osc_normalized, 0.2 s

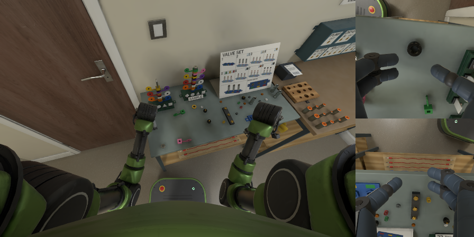R 384 -390 914, 0 0 -100, -38 93 0, 38, tips 0 -28 145, 12 27 147, -12 27 147. L 475 147 850, 0 0 -100, 97 26 0, 43, tips 0 31 129, 12 -29 130, -12 -30 131. Base. Head 0 60. Camera 99 -1 1551, 50 0 -87, 0 -100 0

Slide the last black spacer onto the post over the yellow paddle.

[0.000, 0.000, 0.000, 0.000, 0.000, 0.000, 0.40, 0.000, 0.000, 0.000, 0.000, 0.000, 0.000, 0.000, 0.000, 0.000, 0.000, -0.001, -0.030, 0.000, 0.000, 0.000, 0.32, 0.000, 0.000, 0.000, 0.000, 0.000, 0.000, 0.000, 0.000, 0.000, 0.000, 0.000, 0.000, 0.000, 0.000]
